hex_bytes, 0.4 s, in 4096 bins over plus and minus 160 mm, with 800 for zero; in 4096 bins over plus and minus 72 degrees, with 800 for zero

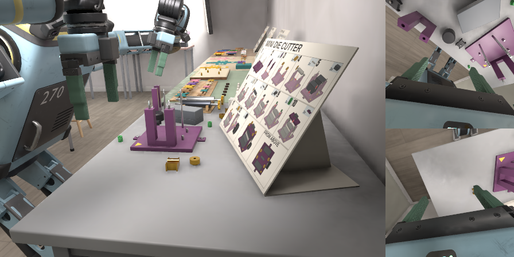R -176 126 523, 0 100 0, 17 0 99, 110. L -132 134 991, -31 94 -13, 36 -1 -93, 100. Base. Camera 311, -1 33 94, 100 4 0

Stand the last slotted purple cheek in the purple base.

8008008008008008000009403B590E8BD7FDA0D177800800800
